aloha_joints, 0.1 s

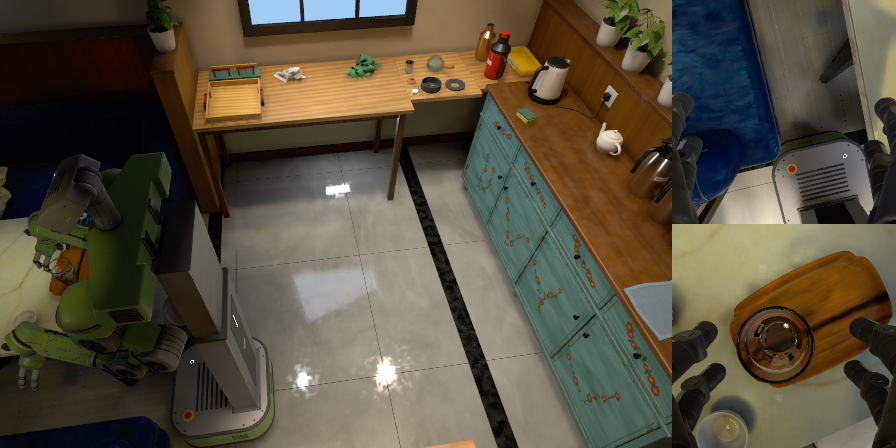R joints 17 -30 86 56 33 -109 132, 521 -345 924, 34 -15 -93, -42 -91 0, 96, tips 18 -56 147, 18 56 147, -18 56 147, -18 -56 147. L joints -15 -50 88 72 35 -109 125, 458 97 904, 33 -9 -94, -26 -97 0, 126, tips 18 74 147, 18 -74 147, -18 -74 147, -18 74 147. Torso joints 705. Base. Camera -444 775 2312, -9 -63 -77, -99 14 0
[-0.260, -0.866, 1.529, 1.251, 0.611, -1.898, 2.182, 1.00, 0.018, 0.074, 0.147, 0.018, -0.074, 0.147, -0.018, -0.074, 0.147, -0.018, 0.074, 0.147, 0.299, -0.532, 1.500, 0.976, 0.568, -1.905, 2.306, 0.76, 0.018, -0.056, 0.147, 0.018, 0.056, 0.147, -0.018, 0.056, 0.147, -0.018, -0.056, 0.147, 0.705, 0.000, 0.000, 0.000]

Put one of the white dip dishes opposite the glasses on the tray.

[-0.261, -0.865, 1.528, 1.250, 0.611, -1.898, 2.182, 1.00, 0.018, 0.074, 0.147, 0.018, -0.074, 0.147, -0.018, -0.074, 0.147, -0.018, 0.074, 0.147, 0.386, -0.510, 1.555, 0.933, 0.626, -1.991, 2.327, 0.77, 0.018, -0.056, 0.147, 0.018, 0.056, 0.147, -0.018, 0.057, 0.147, -0.018, -0.057, 0.147, 0.705, 0.000, 0.000, 0.000]
